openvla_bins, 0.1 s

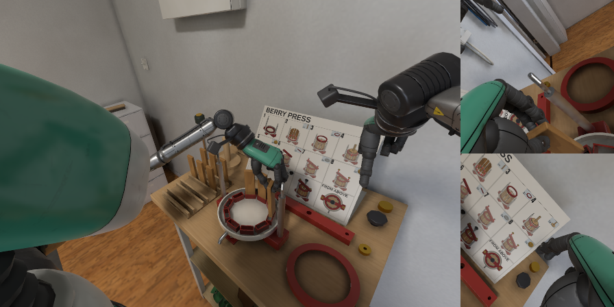R 286 22 444, 9 83 55, 48 -52 71, 96, tips 15 -12 123, 23 106 124, 6 106 125, -10 40 66, -21 39 60. L 112 89 576, 22 84 49, -86 -6 50, 5, tips 15 -36 123, 23 -56 125, 5 -56 124, -10 -43 56, -22 -42 51. Base. Camera 580, -10 -83 -54

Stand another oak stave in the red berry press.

128 128 128 128 128 128 255 128 128 128 128 128 128 128 128 128 128 128 128 128 128 128 128 130 129 129 129 130 0 128 128 128 128 128 128 128 128 128 128 128 128 128 128 128 128 128 128
